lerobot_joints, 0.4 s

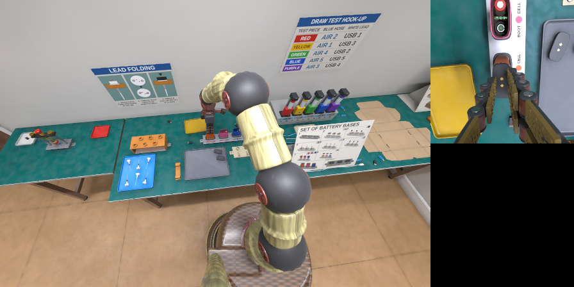R joints -21 33 27 77 0 43 -77, 631 231 102, -1 0 -100, -99 -14 1, 16. Torso joints 255. Base. Camera 36 192 931, 51 0 -86, 1 -100 0
{"j1.pos": -20.9, "j2.pos": 32.6, "j3.pos": 26.9, "j4.pos": 77.5, "j5.pos": 0.1, "j6.pos": 43.4, "j7.pos": -76.9, "grip.pos": 12, "t1.pos": 255.1, "forward.pos": 0.0, "left.pos": 0.0, "turn_left.pos": 0.0}

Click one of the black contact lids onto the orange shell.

{"j1.pos": -20.9, "j2.pos": 32.0, "j3.pos": 27.4, "j4.pos": 78.3, "j5.pos": 0.0, "j6.pos": 42.4, "j7.pos": -76.9, "grip.pos": 12, "t1.pos": 254.2, "forward.pos": 0.0, "left.pos": 0.0, "turn_left.pos": 0.0}
